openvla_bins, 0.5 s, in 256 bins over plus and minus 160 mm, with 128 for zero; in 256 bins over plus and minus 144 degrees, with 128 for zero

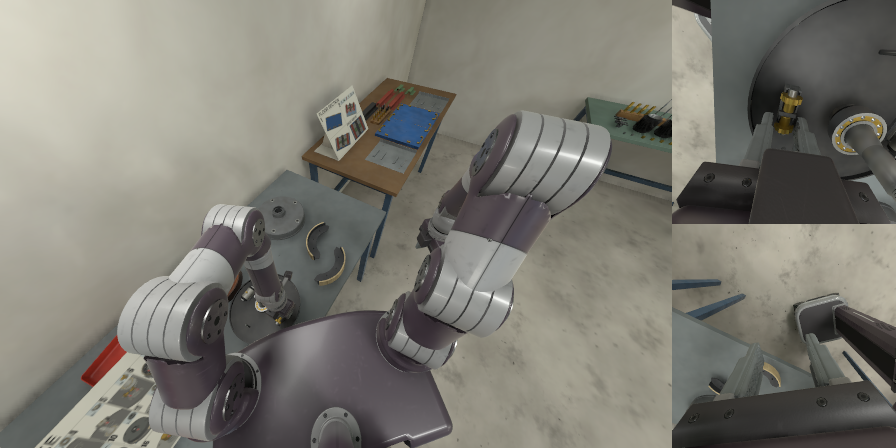R 270 92 677, 0 59 81, 17 80 -58, 54. L -185 314 804, 0 58 81, -88 -38 28, 29. Base. Camera 912, 0 -59 -81

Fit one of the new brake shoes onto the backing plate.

128 128 127 128 128 128 147 140 104 113 128 135 138 78 128 128 128
